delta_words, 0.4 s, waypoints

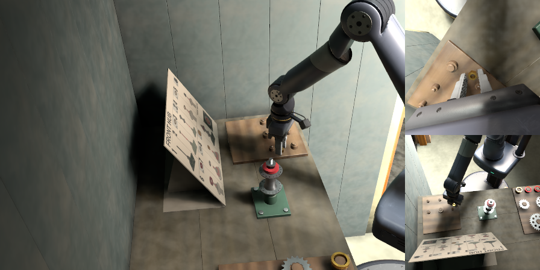R 175 899 1051, 0 100 1, -48 1 -88, 27. Camera 1727, -6 62 79, 100 9 0

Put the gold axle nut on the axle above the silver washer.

R down 1 close 14
